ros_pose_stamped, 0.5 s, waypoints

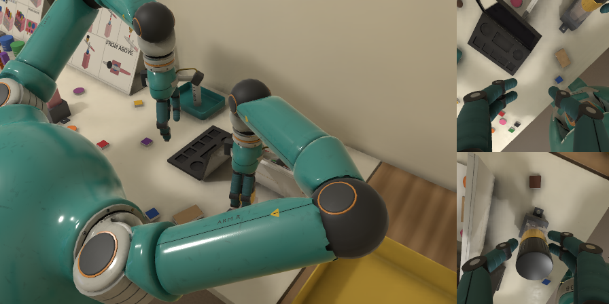R 375 -184 101, -1 0 -100, -85 -52 1, 47, tips 0 -33 145, 12 32 146, -12 31 146. L 337 20 188, 1 0 -100, -71 -70 -1, 50, tips 0 34 146, 12 -33 147, -12 -33 146. Base. Camera -45 -587 731, 51 55 -66, 73 -68 -1
right_pose: {position: {x: 0.3750, y: -0.1839, z: 0.1008}, orientation: {x: 0.872, y: -0.489, z: -0.006, w: 0.002}}
right_gripper: {position: 0.0469}
right_thumb: {thumb_x: 0.0000, thumb_y: -0.0326, thumb_z: 0.1452}
right_index: {index_x: 0.0115, index_y: 0.0315, index_z: 0.1461}
right_middle: {middle_x: -0.0115, middle_y: 0.0313, middle_z: 0.1462}
left_pose: {position: {x: 0.3367, y: 0.0201, z: 0.1883}, orientation: {x: -0.922, y: 0.387, z: -0.005, w: 0.002}}
left_gripper: {position: 0.0499}
left_thumb: {thumb_x: 0.0000, thumb_y: 0.0341, thumb_z: 0.1458}
left_index: {index_x: 0.0115, index_y: -0.0330, index_z: 0.1470}
left_middle: {middle_x: -0.0115, middle_y: -0.0328, middle_z: 0.1465}
base: {forward: 0.0000, left: 0.0000, turn_left: 0.000}

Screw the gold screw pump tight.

right_pose: {position: {x: 0.3732, y: -0.1830, z: 0.1022}, orientation: {x: 1.000, y: 0.024, z: -0.005, w: -0.001}}
right_gripper: {position: 0.0471}
right_thumb: {thumb_x: 0.0000, thumb_y: -0.0328, thumb_z: 0.1454}
right_index: {index_x: 0.0115, index_y: 0.0316, index_z: 0.1461}
right_middle: {middle_x: -0.0115, middle_y: 0.0314, middle_z: 0.1461}
left_pose: {position: {x: 0.3366, y: 0.0201, z: 0.1882}, orientation: {x: -0.922, y: 0.387, z: -0.005, w: 0.002}}
left_gripper: {position: 0.0500}
left_thumb: {thumb_x: 0.0000, thumb_y: 0.0342, thumb_z: 0.1458}
left_index: {index_x: 0.0115, index_y: -0.0335, index_z: 0.1469}
left_middle: {middle_x: -0.0115, middle_y: -0.0323, middle_z: 0.1464}
base: {forward: -0.0002, left: 0.0001, turn_left: 0.000}
